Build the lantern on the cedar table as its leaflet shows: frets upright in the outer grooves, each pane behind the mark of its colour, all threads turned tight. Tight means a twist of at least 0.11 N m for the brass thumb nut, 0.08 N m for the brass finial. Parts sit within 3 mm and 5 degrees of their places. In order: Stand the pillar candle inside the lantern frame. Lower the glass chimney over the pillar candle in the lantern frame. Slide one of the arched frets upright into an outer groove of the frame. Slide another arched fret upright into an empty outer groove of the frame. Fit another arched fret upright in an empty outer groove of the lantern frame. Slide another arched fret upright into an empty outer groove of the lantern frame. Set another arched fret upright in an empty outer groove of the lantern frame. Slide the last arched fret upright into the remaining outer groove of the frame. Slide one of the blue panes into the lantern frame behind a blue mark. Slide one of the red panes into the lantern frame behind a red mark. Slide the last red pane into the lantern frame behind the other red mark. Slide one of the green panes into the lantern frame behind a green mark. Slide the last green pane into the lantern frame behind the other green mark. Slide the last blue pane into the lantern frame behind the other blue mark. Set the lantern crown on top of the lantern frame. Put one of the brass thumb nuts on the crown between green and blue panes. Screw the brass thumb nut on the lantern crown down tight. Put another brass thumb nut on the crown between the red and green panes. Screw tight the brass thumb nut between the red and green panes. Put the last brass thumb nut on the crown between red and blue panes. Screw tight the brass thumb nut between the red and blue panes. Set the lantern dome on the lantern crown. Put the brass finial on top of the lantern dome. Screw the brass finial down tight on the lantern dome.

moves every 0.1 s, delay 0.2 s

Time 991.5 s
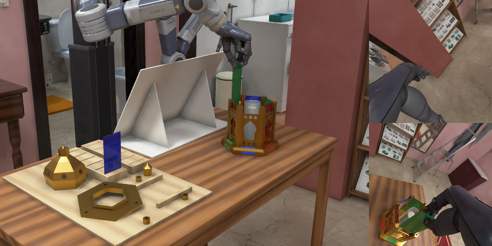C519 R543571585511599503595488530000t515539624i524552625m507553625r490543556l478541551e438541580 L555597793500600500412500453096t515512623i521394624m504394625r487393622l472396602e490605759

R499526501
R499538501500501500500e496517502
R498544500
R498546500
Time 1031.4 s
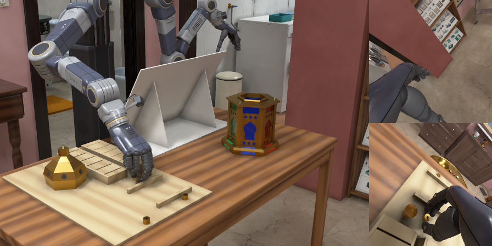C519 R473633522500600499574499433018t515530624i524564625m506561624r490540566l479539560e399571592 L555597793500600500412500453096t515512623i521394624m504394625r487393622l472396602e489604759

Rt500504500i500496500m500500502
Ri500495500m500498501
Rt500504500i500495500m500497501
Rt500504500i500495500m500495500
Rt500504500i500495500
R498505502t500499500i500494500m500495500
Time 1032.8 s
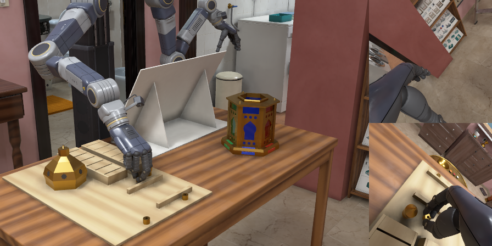C519 R473633522500600500574500433006t516536624i524557626m507557625r491540562l479539556e399571592 L555597793500600500412500453096t515512623i521394624m504394625r487393622l472396602e489605759

R499470501e494487495
R499480502r499501497l500501498e497492497
Re500497499
hold
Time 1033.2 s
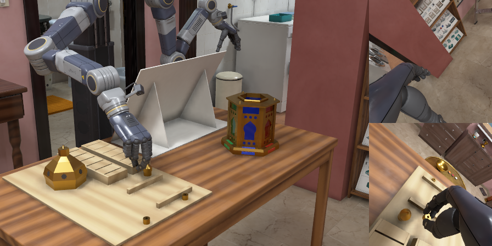C519 R473622522500600500574500433006t516536624i523557626m506557625r491540559l479540554e396566590 L555597793500600500412500453096t515512623i521394624m504394625r487393622l472396602e489605759

Rr500501499l500501499
hold
hold
R499497501r500501499l500501499 L499499501
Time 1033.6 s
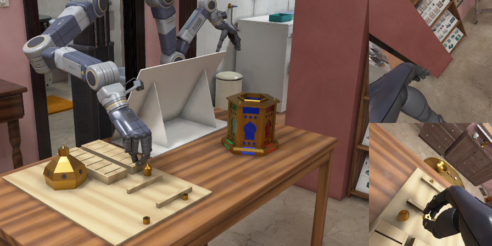C519 R473622522499600500574501433006t516536624i523557626m506557625r490541557l478541552e396566590 L555597793500600500412500453096t515512623i521394624m504394625r487393622l472396602e489604759

R500494501e500494499 L499495501e501495500
R500488500e501488499 L500488501e501489500
R500482501e501483500 L500483501e500482500
R499478501e500480500 L499479501e500479501
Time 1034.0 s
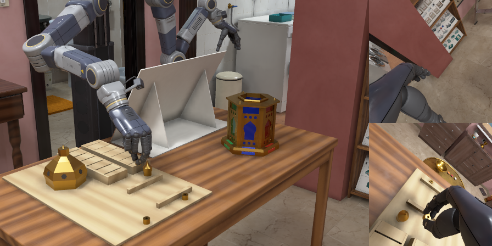C519 R474619522499600500574500433006t516536624i523557626m506557625r490542556l478542551e396563590 L555594793500600500412500453096t515512623i521394624m504394625r487393622l472396602e490602759

R499474501e500477499 L499474501e503478503
R499474501e500477499 L500474501e504478503
R500477501t501517494r500501499e500479500 L500478501e501479501
R500479501e501480500 L499481501e500480499
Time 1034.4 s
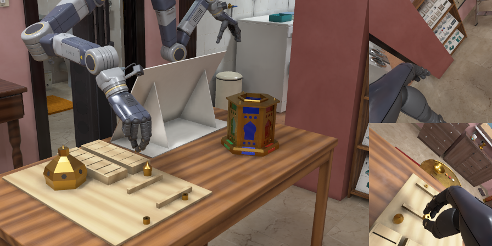C519 R473609522500600500574500433006t516536624i523557626m506557625r490542556l478542551e396554590 L555583793500600500412500453096t515512623i521394624m504394625r487393622l472396602e491593760

R500479501e501480500 L499480501e500480500
R499480501e501480500 L499480501e499480499
R499478501e500479500 L499478501e500479500
R499479501e500479500 L499480501e500479499
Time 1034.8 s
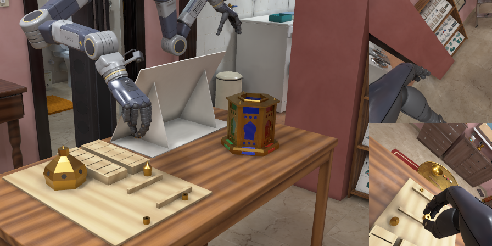C519 R474600522500600500574500433006t515536624i523557625m506557625r490543555l478542551e396545590 L555575793500600500412500453096t515512623i521394624m504394625r487393622l472396602e491584760

R499479501e500479500 L500480501e500480500
R500479501e501480500 L500480501e500480500
R500479501e501480500 L499480501e500480500
R500479501e500480500 L499480501e500480500
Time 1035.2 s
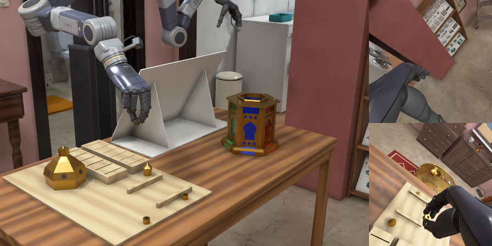C519 R473591522500600500574500433006t515536624i523557625m506557625r490543555l478542551e396536590 L555565793500600500412500453096t515512623i521394624m504394625r487393622l472396602e491575760

R499479501e500480500 L499480501e500480500
R499479501e500480500 L499480501e500480500
R499480501e500480500 L499481501e500480499
R499481501e501481500 L500482501e499480498
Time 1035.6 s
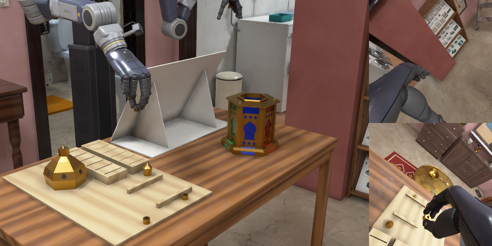C519 R473582522500600500574500433006t515536624i523557625m506557625r490543555l478542551e396527590 L555557792500600500412500453096t515512623i521394624m504394625r487393622l472396602e491566760

R499485501e502482501 L500486501e495481496
R500491501e502488500 L499492501e496488496
hold
hold
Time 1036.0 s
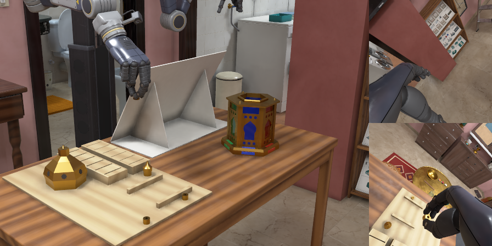C519 R473576522499600500574500433006t515536624i523557625m506557625r490543555l478542551e396520590 L555551793500600500412500453096t515512623i521394624m504394625r487393622l472396602e489558758

hold
hold
hold
B500499502
B501493510
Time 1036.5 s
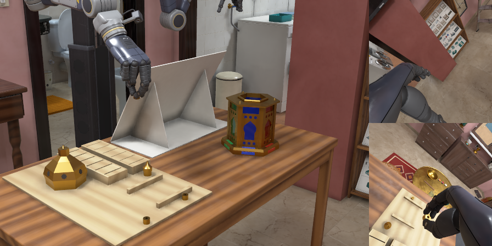C519 R474576522499600500574501433006t515536624i523557625m506557625r490543555l478542551e396520590 L555551792500600500412500453096t515512623i521394624m504394625r487393622l472396602e489559758

B502483523
B503473537
B504465549
B506458559
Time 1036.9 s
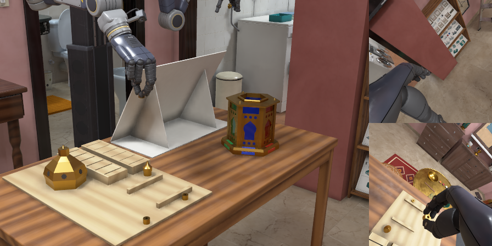C519 R481575521499600500577500437006t515536624i523557625m506557625r490543555l478542551e401520582 L549551795500600500414499449096t515512623i521394624m504394625r487393622l472396602e483559756

Rt500518493 B507453567
B508450572
B508449574
B508449574
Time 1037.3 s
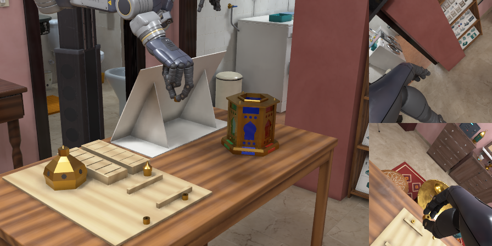C519 R507576514500600500588500452006t515536624i523556625m506557625r490543555l478542551e419520560 L524551796500600500425500434096t515512623i521394624m504394625r487393622l472396602e466559747

B508451571
B507454565
B506460556
B504468545
